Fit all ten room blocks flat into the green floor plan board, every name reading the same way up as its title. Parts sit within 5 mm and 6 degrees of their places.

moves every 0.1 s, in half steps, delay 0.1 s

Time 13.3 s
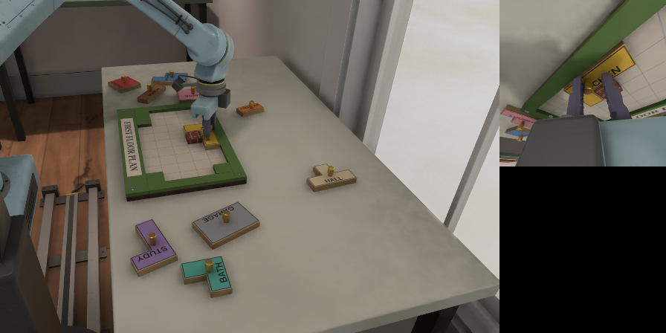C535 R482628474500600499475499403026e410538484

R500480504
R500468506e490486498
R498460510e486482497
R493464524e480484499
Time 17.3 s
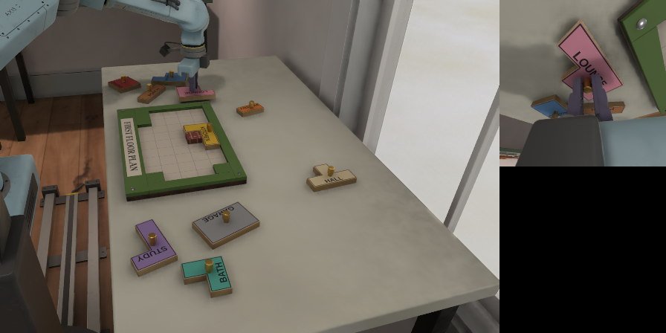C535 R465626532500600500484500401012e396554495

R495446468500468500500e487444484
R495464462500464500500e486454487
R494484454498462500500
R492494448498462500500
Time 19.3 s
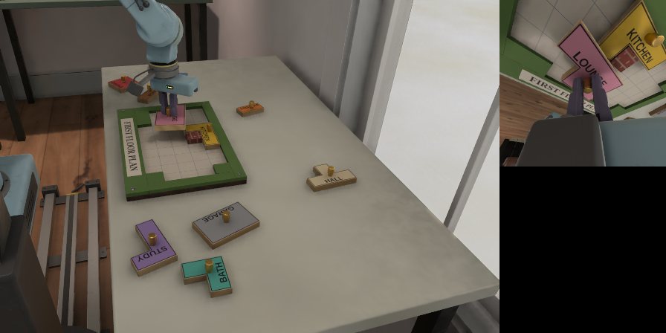C535 R455619474501600500595499469012e399508466

R497520482500478500500
R500512490500488500500
R498504496
hold
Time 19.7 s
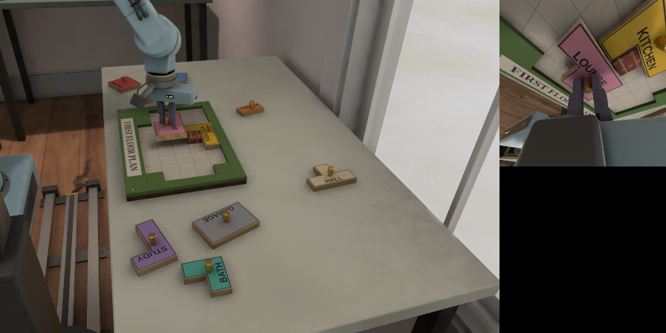C535 R455623471501600500598499483012e404507463

hold
hold
R500502500
R500506502500498498500
R500510502
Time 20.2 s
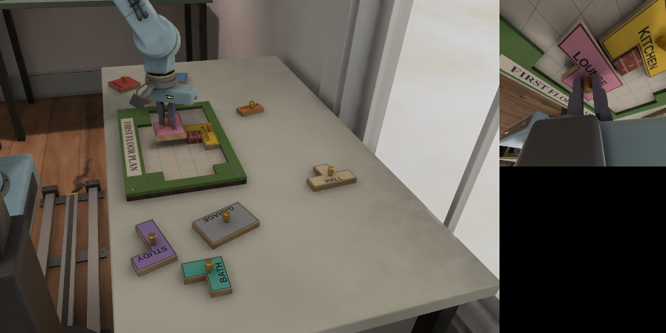C535 R454623471501600500598499483012e404507463

R500514500500500500500
R500514498
R500512500
R500510500
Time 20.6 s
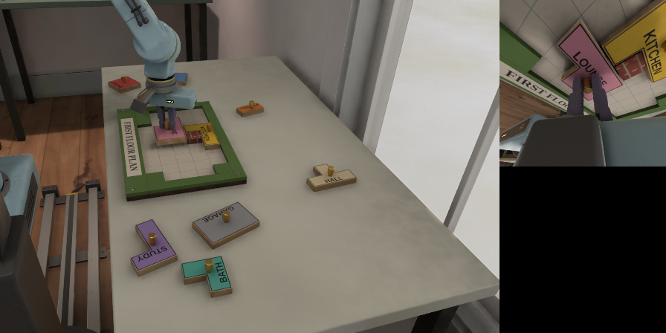C535 R454626471501600500599499483012e405509464

R502510500
hold
hold
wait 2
R500502502500500500514
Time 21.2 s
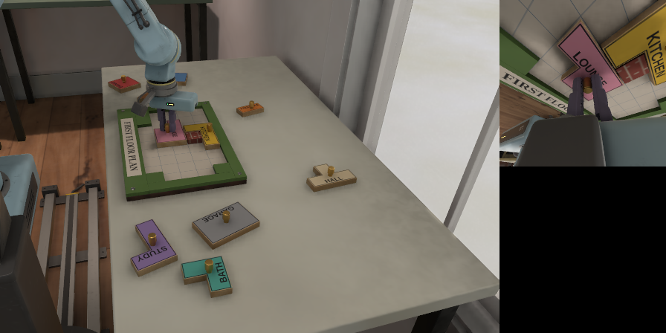C535 R454627471501600500599499483012e407510465

hold
hold
hold
R500494498
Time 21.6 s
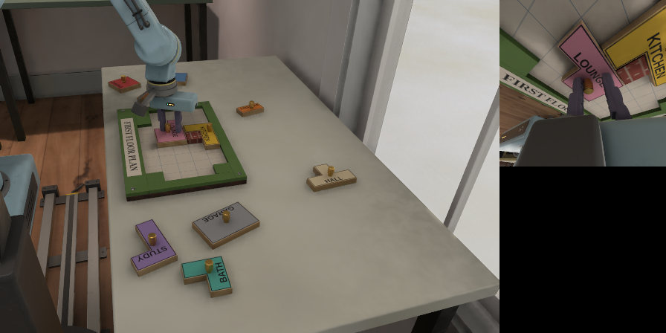C535 R454628471501600500599499483026e407510465

R498486498e486494498
R498474498
R500464500
R514462496
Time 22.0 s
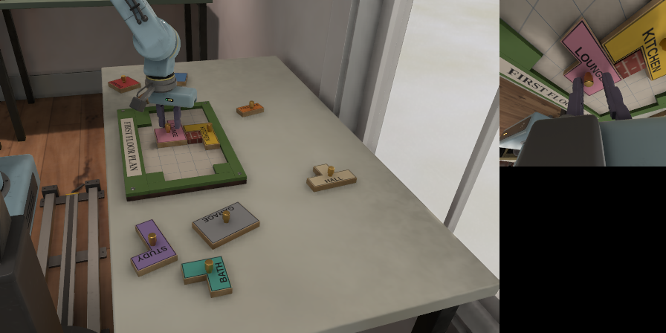C535 R454623471501600500599499483026e404509464

R532472487500498500500
R555484480500496500500
R577494473500496500500
R591500467500494500500
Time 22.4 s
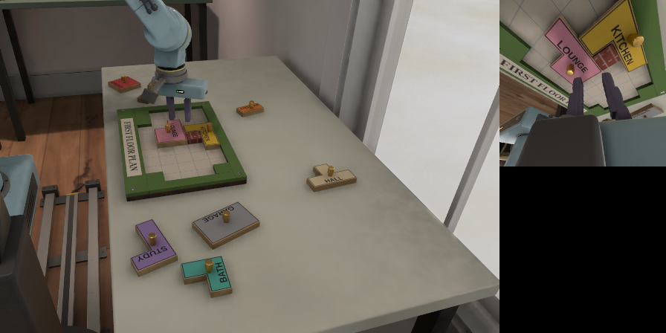C535 R463618467501600500599499485026e406506461

R599500464500494500500
R601500462500494500500e570532488
R603500462500494500500e570534486
R601500462500494500500e569534480
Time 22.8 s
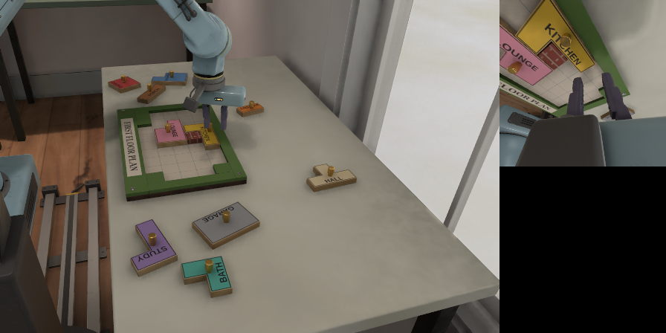C535 R484618459501600500599499490026e421512458

R603500460500494498500e569538474
R603500462500492498500e569542472
R601500464502492500500e569546470
R603500464502494500500
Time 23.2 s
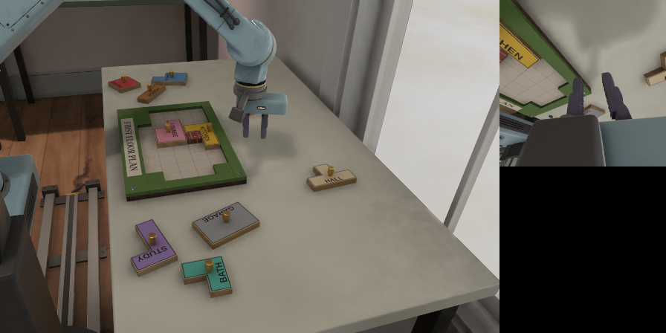C535 R507618450501600500600499495026e436521452

R601502462500494500500
R599506462500494498500
R601512462500494498500
R595516467500494500500
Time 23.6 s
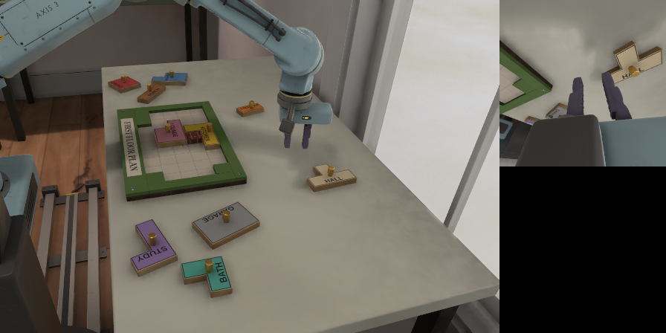C535 R529619441501600500600499500026e451533444

R581518471500496500500
R561518478502496498500
R540514487
R520506495
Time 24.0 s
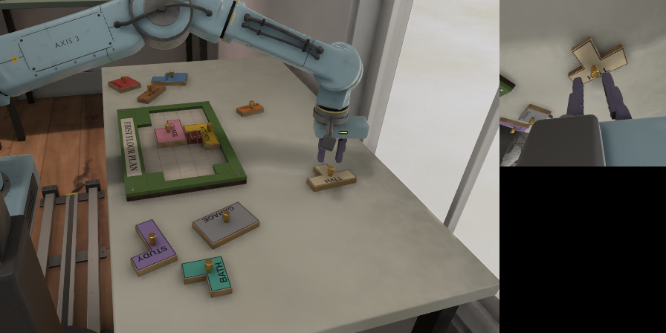C535 R545623435501600500600499504026e464550433

R508502498500500500500
hold
hold
R500500502
R500506502
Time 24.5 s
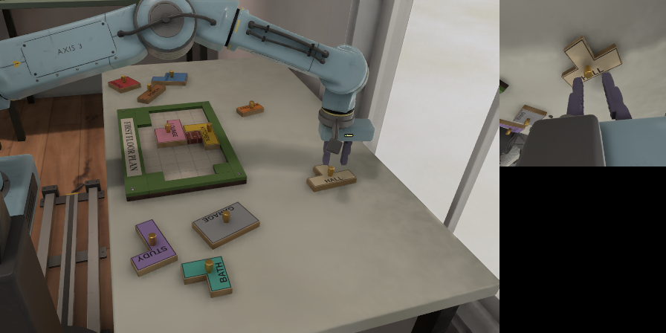C535 R546623434501600500600499504026e466554431

R498518502
R498528502
R502532500
R504528500500500500474
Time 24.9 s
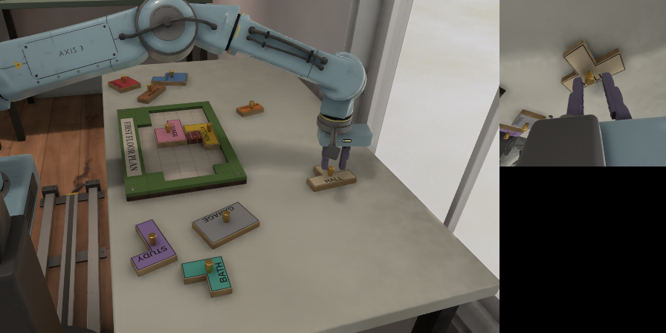C535 R546627435501600500600499504026e466555431

R504516500
R502506500
hold
hold
